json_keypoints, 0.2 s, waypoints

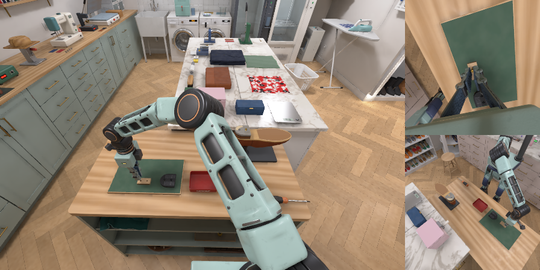R 454 437 70, 0 0 -100, 100 -1 0, 8. Base. Camera 2 136 765, 72 1 -69, 2 -100 0
{"arm": {"points": [453.5, 437.8, 190.3, 439.7, 437.5, 70.3, 467.6, 437.3, 70.3]}, "base": [0.0, 0.0, 0.000]}

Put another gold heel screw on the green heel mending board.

{"arm": {"points": [455.4, 443.0, 190.2, 445.6, 442.6, 70.2, 465.7, 442.5, 70.3]}, "base": [0.0, 0.2, 0.000]}
